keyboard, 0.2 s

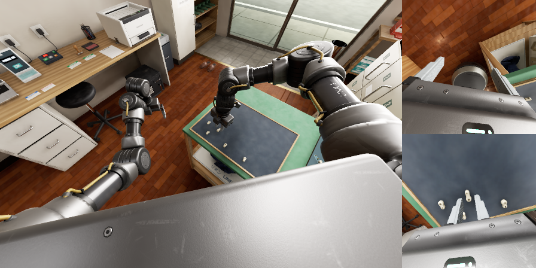R 102 615 408, 1 100 -1, 67 -1 -75, 27. L -262 592 454, 0 100 0, 98 0 20, 110. Base. Camera 662, 0 86 51, 100 0 0

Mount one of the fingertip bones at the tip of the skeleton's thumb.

R> a1 f14 w1
